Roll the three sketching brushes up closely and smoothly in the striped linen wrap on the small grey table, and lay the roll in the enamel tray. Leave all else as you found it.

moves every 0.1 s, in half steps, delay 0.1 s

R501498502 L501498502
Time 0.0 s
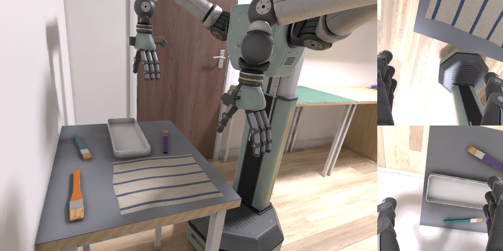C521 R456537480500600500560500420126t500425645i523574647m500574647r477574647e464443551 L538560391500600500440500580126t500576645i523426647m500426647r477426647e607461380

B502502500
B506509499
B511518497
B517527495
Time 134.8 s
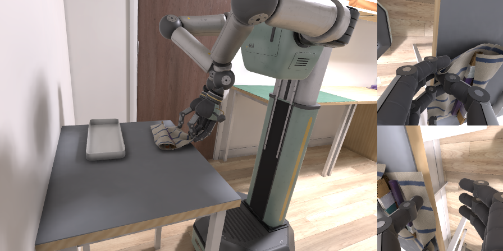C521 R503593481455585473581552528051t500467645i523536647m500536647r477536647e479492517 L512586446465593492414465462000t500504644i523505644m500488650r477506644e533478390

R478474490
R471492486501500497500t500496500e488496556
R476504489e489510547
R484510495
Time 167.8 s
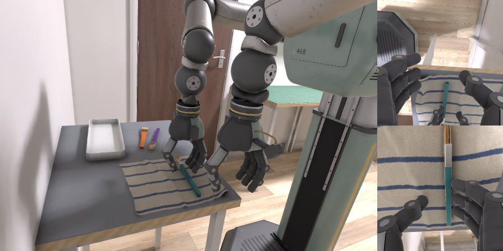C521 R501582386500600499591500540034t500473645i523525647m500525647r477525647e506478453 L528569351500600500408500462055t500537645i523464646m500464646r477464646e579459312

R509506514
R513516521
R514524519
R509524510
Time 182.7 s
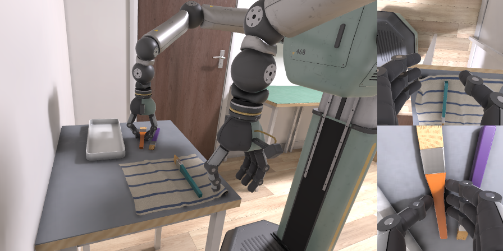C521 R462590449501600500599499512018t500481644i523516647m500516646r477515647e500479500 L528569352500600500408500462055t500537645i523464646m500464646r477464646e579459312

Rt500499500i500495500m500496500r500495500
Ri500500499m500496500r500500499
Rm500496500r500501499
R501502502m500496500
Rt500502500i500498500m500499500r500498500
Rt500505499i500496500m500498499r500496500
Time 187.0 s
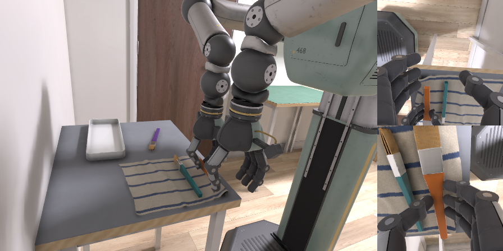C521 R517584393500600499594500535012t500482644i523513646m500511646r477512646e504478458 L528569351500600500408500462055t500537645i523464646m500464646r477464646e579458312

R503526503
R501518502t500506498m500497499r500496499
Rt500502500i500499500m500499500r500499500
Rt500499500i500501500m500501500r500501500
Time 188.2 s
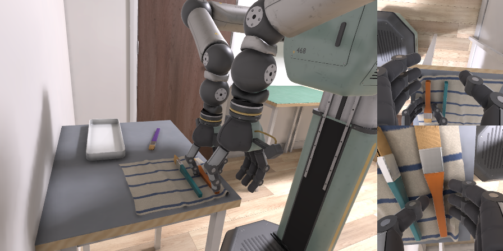C521 R517589394500600500594500535028t500475645i523521647m500520647r477521647e504482457 L528569351500600500408500462055t500537645i523464646m500464646r477464646e579458312

R501492502t500501500
R499472504500504500500
R493452513500510500500
R478444532500512500500
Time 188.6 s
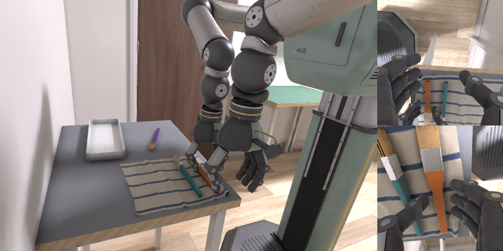C521 R517585394500600499594500533030t500475645i523523647m500523647r477523647e504480458 L528569351500600500408500462055t500537645i523464646m500464646r477464646e579458312

R463450551502510499500t500498500i500502500m500502500r500502500
R451470565501510497500t500494500i500506500m500506500r500506500
R445490572499512498500
R442498577500512500500e490494574
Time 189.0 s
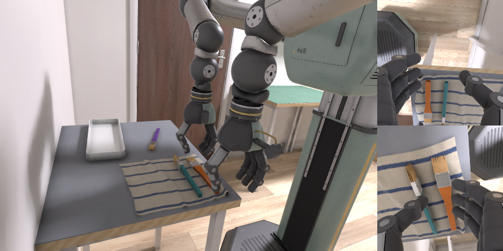C521 R508577405501600500597499525036t500472645i523526647m500526647r477526647e501474469 L528569351500600500408500462055t500537645i523464646m500464646r477464646e579458312

R441500575500510500500e494490569
R443498574500510500500
R441498575500512500500
R442500577500512500500
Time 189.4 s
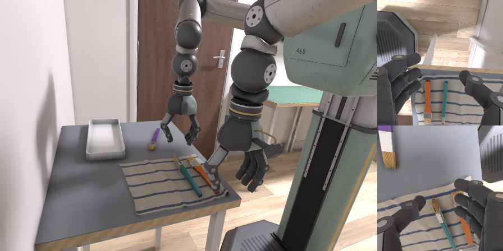C521 R496577421501600499599499517041t500470645i523529647m500529647r477529647e499472486 L528569351500600500408500462055t500537645i523464646m500464646r477464646e579458312

R441500575500510500500
R445498572502510499500
R445500572502510499500
R445506572500512500500e508500539
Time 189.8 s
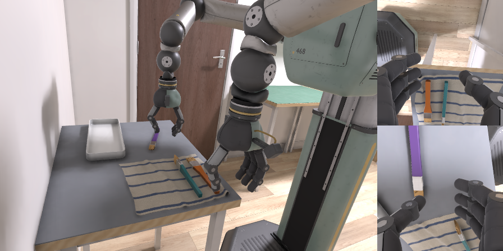C521 R483577437502600500600498509042t500470645i523529647m500529647r477529647e500473500 L528569352500600500408500462055t500537645i523464646m500464646r477464646e579459312

R451516563501512502500
R469528543501510502500
R486534521500508500500
R496522508500506500500
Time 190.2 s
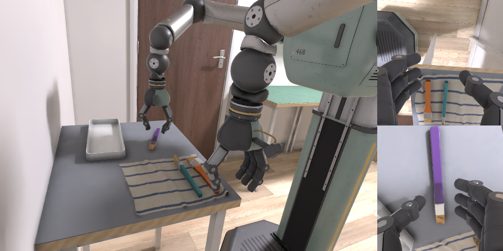C521 R474582449502600500600498501042t500470645i523529647m500529647r477529647e502474508 L528569352500600500408500462055t500537645i523464646m500464646r477464646e579459312

hold
hold
hold
hold
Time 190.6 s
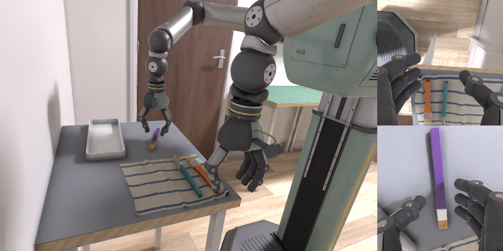C521 R474584450502600500600498499042t500470645i523529647m500529647r477529647e502476508 L528569351500600500408500462055t500537645i523464646m500464646r477464646e579459312

hold
R502498499
R503498497
hold
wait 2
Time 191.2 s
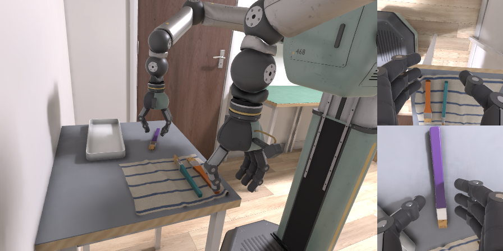C521 R474584449501600500600499499042t500470645i523529647m500529647r477529647e502476507 L528569352500600500408500462055t500537645i523464646m500464646r477464646e579459312

R502510506t500503500i500497500m500498500r500497500
R502522508t500501500i500499500m500499500r500499500
R504526507t500505499i500497499m500497499r500497499
R503522503t500503500i500497500m500497500r500497500
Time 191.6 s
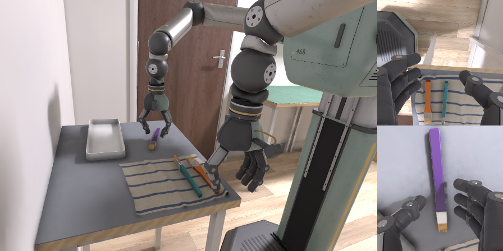C521 R474586450502600500600498499039t500471645i523527647m500528647r477527647e502477508 L528569352500600500408500462055t500537645i523464646m500464646r477464646e579459312

R503516501i500498500m500499500r500499500
R502510499t500505499i500497500m500497500r500497500
Rt500500501i500499500m500501500r500499500
Rt500500501m500499500
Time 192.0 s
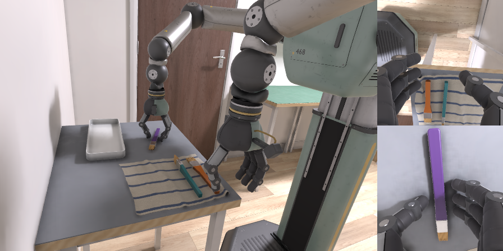C521 R474590450501600500600499499034t500474645i523525647m500526646r477525647e501479507 L528569352500600500408500462055t500537645i523464646m500464646r477464646e579459312

hold
Rt500499500
Rt500502500i500498500m500499500r500499500
R503502501t500505500i500495500m500496500r500495500
R503502503m500496500
Rt500505500i500495500m500496500r500495500
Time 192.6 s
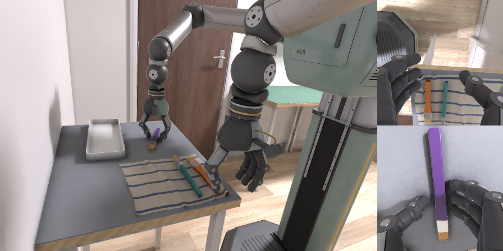C521 R474590450501600500600499499031t500475645i523522647m500524646r477523646e501479507 L528569352500600500408500462055t500537645i523464646m500464646r477464646e579459312

Rt500505500i500495500m500496500r500495500
Rt500505500i500495500m500496500r500495500
Rt500505500i500495500m500496500r500495500
Rt500505500i500495500m500496500r500495500
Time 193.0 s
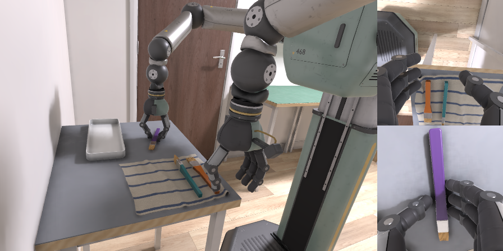C521 R474590451501600500600499499021t500480645i523516647m500519646r477517647e501479508 L528569352500600500408500462055t500537645i523464646m500464646r477464646e579459312

Rt500505500i500495500m500496500r500495500
Rt500501500i500498500m500496500r500498500
Ri500500499m500496501r500500499
Rt500500499m500496500
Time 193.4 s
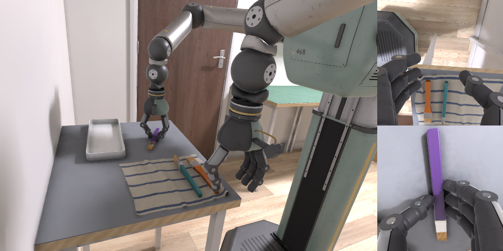C521 R474590451501600500600499499015t500482645i523513647m500514646r477513647e501479508 L528569352500600500408500462055t500537645i523464646m500464646r477464646e579459312

Rm500495500
Rt500503499i500499500m500499499r500499500
Rt500507498i500497500m500498499r500497500
Rt500511497i500495499m500496498r500495499
Rm500495498
Rt500510497
hold
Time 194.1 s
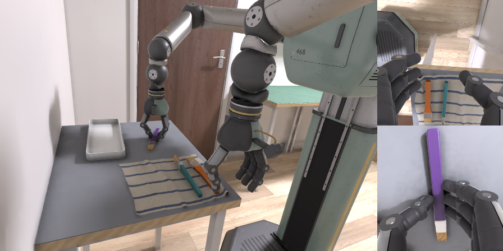C521 R474590451501600500600499499012t500483645i523512647m500512647r477513646e501479507 L528569352500600500408500462055t500537645i523464646m500464646r477464646e579459312

hold
R507478502500496500500i500495498
R514456498500490500500
R529442478500486500500
R550444457500484500500
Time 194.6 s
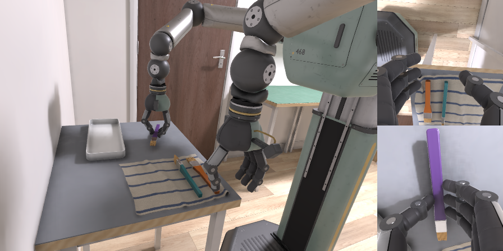C521 R475584450501600499600499504011t500483645i523512646m500512647r477513647e502477509 L528569352500600500408500462055t500537645i523464646m500464646r477464646e579459312

R563462441500484500500e494476460
R570484430500486500500
R573496425502486499500
R573498425500486500500
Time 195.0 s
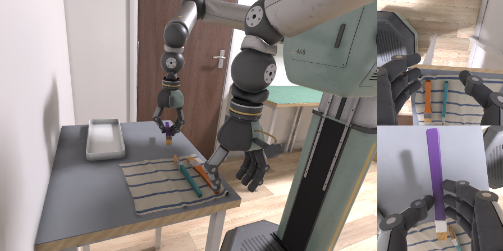C521 R489578436501600500599499515011t500483645i523512646m500512647r477513647e501472503 L528569351500600500408500462055t500537645i523464646m500464646r477464646e579459312

R573498425500486500500
R574498427500486500500
R571498426498486501500e500502420
R574500427498486501500e504500419
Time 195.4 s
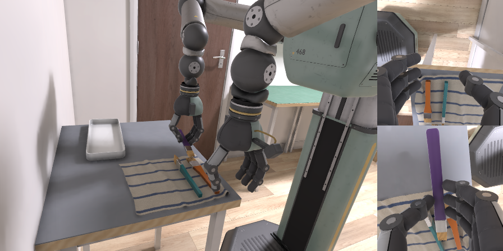C521 R504578420500600500597500525011t500483645i523512646m500512647r477513647e499473487 L528569351500600500408500462055t500537645i523464646m500464646r477464646e579459312

R572502428500486500500
R569504431500486500500t500509497r500495498
R556512443500486500500
R540518460498486501500
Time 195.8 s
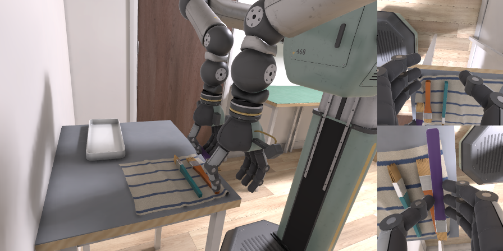C521 R519579404500600500593500536011t500483645i523512646m500512647r477513646e501474469 L528569351500600500408500462055t500537645i523464646m500464646r477464646e579459312

R521514481
hold
hold
hold
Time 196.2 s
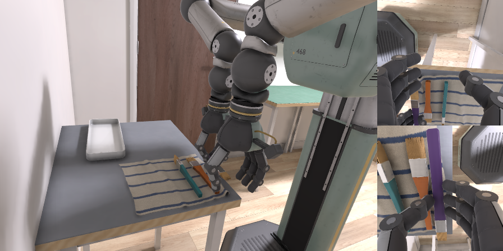C521 R522582400500600500592500540011t500483645i523512646m500512647r477513646e503477462 L528569351500600500408500462055t500537645i523464646m500464646r477464646e579459312

hold
R503498501500498500500
R493500498
R479504492500500500500
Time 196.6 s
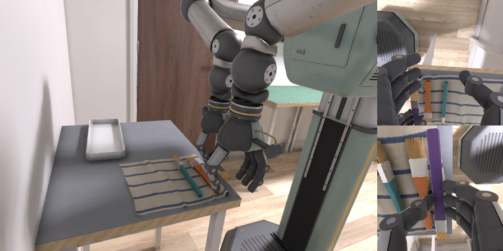C521 R522581400500600500591500541011t500483645i523512646m500512647r477513646e503476462 L528569351500600500408500462055t500537645i523464646m500464646r477464646e579459312

R471512488
R474518489
R481520493
R491518499
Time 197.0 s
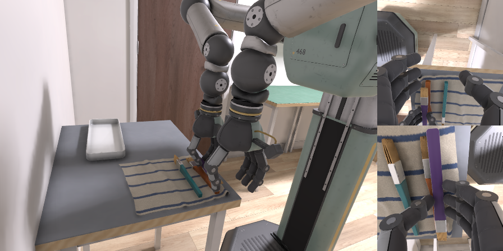C521 R516585397500600500591500541011t500483645i523512646m500512647r477513646e503478461 L528569351500600500408500462055t500537645i523464646m500464646r477464646e579459312

R498512501t500505498i500498499m500498499r500497499
R501502502t500500499i500499500m500499500r500499500
R501496502t500499500i500501500m500501500r500501500
hold
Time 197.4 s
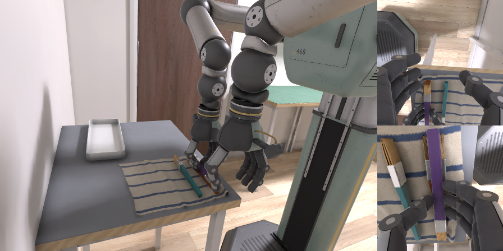C521 R516587397500600500591500541013t500481645i523513647m500513647r477513647e503480460 L528569351500600500408500462055t500537645i523464646m500464646r477464646e579459312

Rt500499500i500501500m500501500r500502500
Ri500502500m500502500
Rt500495500i500505500m500505500r500505500
Rt500493500i500509500m500509500r500508500
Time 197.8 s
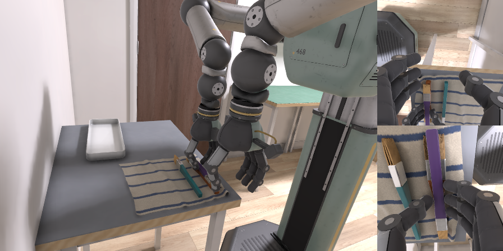C521 R516587397500600500591500540016t500480645i523514647m500514647r477515647e503480461 L528569351500600500408500462055t500537645i523464646m500464646r477464646e579459312

Rt500495500
R501498504t500498500
hold
hold
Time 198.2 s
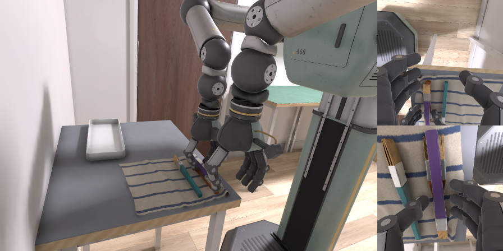C521 R516586397500600500591500540029t500475645i523522647m500522647r477522647e503480461 L528569351500600500408500462055t500537645i523464646m500464646r477464646e579459312

hold
R504490480501500497500t500497500i500503500m500503500r500503500
R507482462t500499500i500502500m500502500r500502500
R498482467t500496500i500504500m500505500r500505500
R484490482t500499500i500501500m500501500r500501500
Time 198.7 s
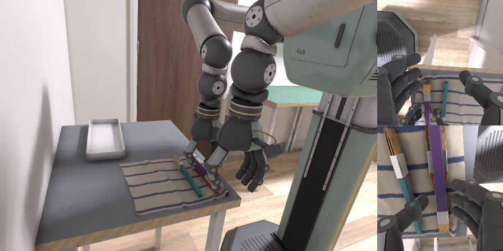C521 R516585393501600500591499540033t500474645i523524647m500524647r477524647e504479457 L528569351500600500408500462055t500537645i523464646m500464646r477464646e579459312

R476496491t500496500i500504500m500504500r500504500
R477502494t500493500i500507500m500506500r500506500
R486512496t500490500i500510500m500509500r500509500e503504491
R496522499t500489500i500511500m500511500r500511500e507512487
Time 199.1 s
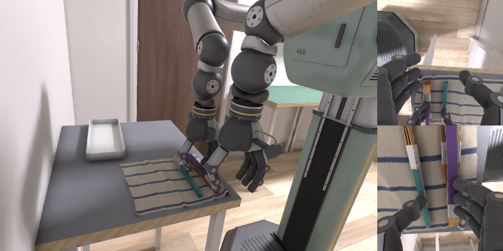C521 R512584390501600500591499540041t500470645i523529647m500529647r477529647e505479455 L528569351500600500408500462055t500537645i523464646m500464646r477464646e579459312

R500522500500500500500t500488500i500511500m500511500r500512500e503512491
R501526502t500500499i500501500m500501500r500501500e502516493
R499528503t500499500i500500501m500501500r500501500e499520498
R496508499t500498500i500502500m500502500r500502500
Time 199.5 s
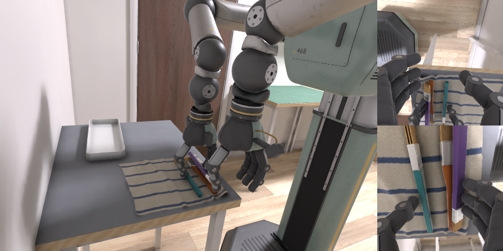C521 R511588389502600501591498540062t500460645i523540647m500539647r477540647e506480453 L528569351500600500408500462055t500537645i523464646m500464646r477464646e579459312

R496498499t500494500i500505500m500506500r500505500
R496496499t500498500i500501500m500501500r500501500
R496498501t500499500i500499500m500500499r500500499
R496498501t500502500m500498500r500498500
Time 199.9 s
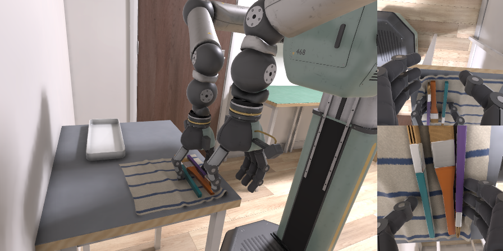C521 R510589389501600501591499540067t500457645i523542647m500542647r477541647e506481453 L528569351500600500408500462055t500537645i523464646m500464646r477464646e579459312

R496498499i500499500m500499500r500499500
R496498499t500505500i500498500m500498500r500498500
R496498499t500503500i500497500m500497500r500497500
R496498499t500505500i500495500m500495500r500495500
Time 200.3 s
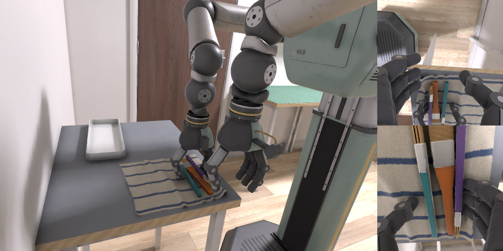C521 R509589388501600501591498540063t500459645i523540647m500540646r477540647e506481453 L528569351500600500408500462055t500537645i523464646m500464646r477464646e579459312

R496498499t500505500i500495500m500495500r500495500
R496498499t500505500i500495500m500495500r500495500
R496498499t500505500i500495500m500495500r500495500
R496500499t500505500i500495500m500495500r500495500
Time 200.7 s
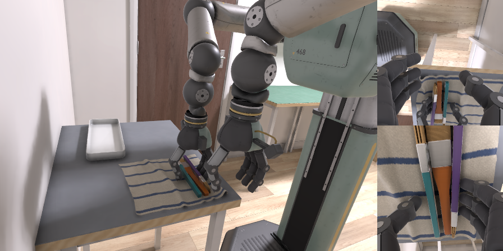C521 R507589388501600500592499540053t500464645i523536647m500535646r477535647e506481452 L528569351500600500408500462055t500537645i523464646m500464646r477464646e579459312

R496500499t500505500i500495500m500495500r500495500
R496498501t500506500i500495500m500495500r500495500
R496498501t500505500i500494500m500495500r500495500
R496498499t500506500i500494500m500495500r500495500
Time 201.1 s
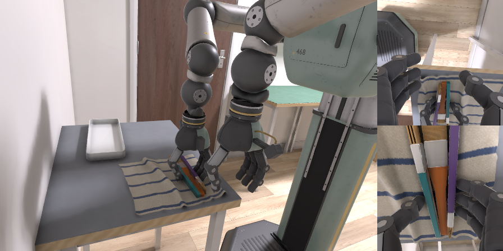C521 R506589387501600501591499540042t500470645i523530647m500529646r477529647e506482452 L528569351500600500408500462055t500537645i523464646m500464646r477464646e579459312

R496498499t500501500i500499500m500501500r500495500
R496498499t500504499i500498499m500499500r500499500
Rt500506498i500497499m500498499r500499499
hold
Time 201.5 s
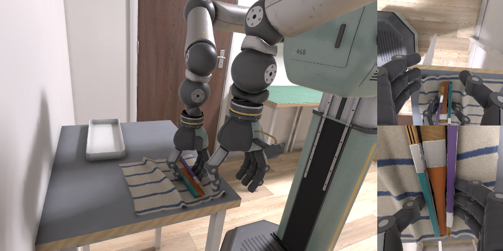C521 R505589387501600500591499540040t500471646i523529647m500528647r477526647e506482451 L528569351500600500408500462055t500537645i523464646m500464646r477464646e579459312

Ri500496499r500497499
Rm500497500
R501500502
Rt500505499
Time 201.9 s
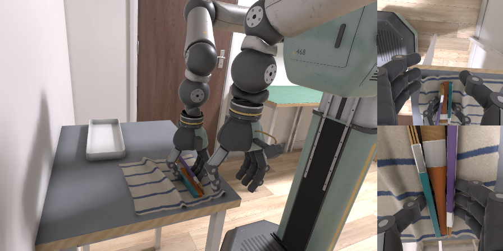C521 R505589387501600500591499540038t500472645i523529647m500528646r477527646e506482451 L528569351500600500408500462055t500537645i523464646m500464646r477464646e579459312

hold
hold
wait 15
Rm500497499
hold
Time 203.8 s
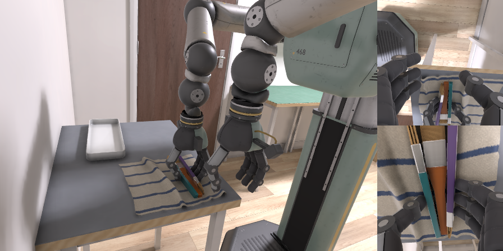C521 R505589387501600500591499540038t500472645i523529647m500528647r477527646e506482451 L528569351500600500408500462055t500537645i523464646m500464646r477464646e579459312

hold
hold
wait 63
R499496503t500506499i500495499m500496499r500496499
R498492501t500509498i500494499m500495499r500494499
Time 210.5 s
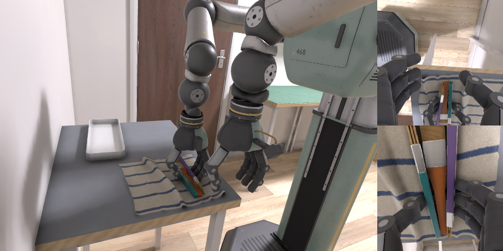C521 R505589387501600500591499540038t500472645i523528647m500528646r477527646e506482451 L528569351500600500408500462055t500537645i523464646m500464646r477464646e579459312

R496490499t500510498i500493499m500494499
R493494498t500508498i500494499m500496499
R491500499t500503499i500496499m500498500r500497499
R493506498t500501500i500497499
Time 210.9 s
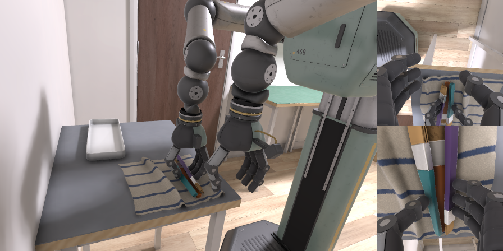C521 R503587386501600500591499540032t500476644i523526647m500525646r477524646e506481451 L528569351500600500408500462055t500537645i523464646m500464646r477464646e579459312

R496508499
R499508503i500498500r500498500
Rt500502500i500499500m500499500r500499500
Rt500502499i500499500m500500499r500500501
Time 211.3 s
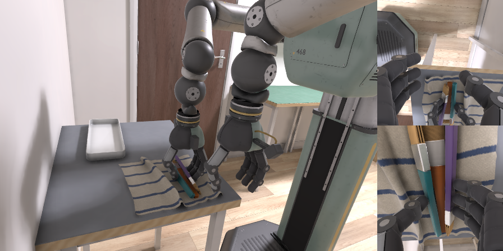C521 R502588385501600500591499540035t500473645i523527646m500526646r477525646e507481450 L528569351500600500408500462055t500537645i523464646m500464646r477464646e579459312

R501502502t500501499i500500499m500500499r500501500
Ri500500499m500501500
Rt500501499i500501500
Rt500498499i500502500m500502500r500502499
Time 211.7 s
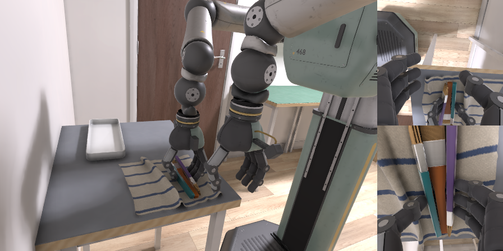C521 R502589385501600500591499540038t500472645i523529646m500528646r477527647e507481450 L528569351500600500408500462055t500537645i523464646m500464646r477464646e579459312

Rt500493500i500506500m500506500r500506500
R503496503t500492500m500507500r500507500
R503486503t500494500i500503500m500504500r500504500
R503476503t500498500i500500501m500501500
